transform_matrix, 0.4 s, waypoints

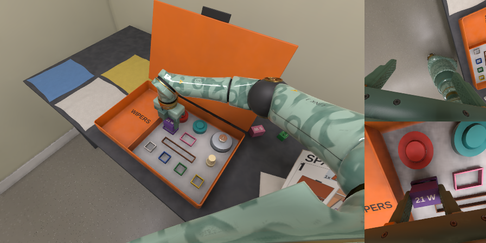R 517 -94 48, 0 -1 -100, -81 -59 0, 49. L 439 364 401, 0 0 -100, 0 -100 0, 110. Base. Head -17 54. Camera 118 -21 618, 56 -17 -81, -29 -96 0
right matrix: 0.590 -0.807 0.005 0.517 -0.807 -0.590 -0.005 -0.094 0.007 -0.001 -1.000 0.048; gripper: 0.049
left matrix: 1.000 0.001 -0.001 0.439 0.001 -1.000 0.000 0.364 -0.001 0.000 -1.000 0.401; gripper: 0.110
base: 0.000 0.000 0.000
head: -0.299 0.950

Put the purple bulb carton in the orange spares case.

right matrix: 0.590 -0.807 0.006 0.516 -0.807 -0.590 -0.005 -0.094 0.008 -0.001 -1.000 0.041; gripper: 0.048
left matrix: 1.000 0.001 0.000 0.438 0.001 -1.000 0.000 0.364 0.000 0.000 -1.000 0.401
base: 0.000 0.000 0.001
head: -0.296 0.950
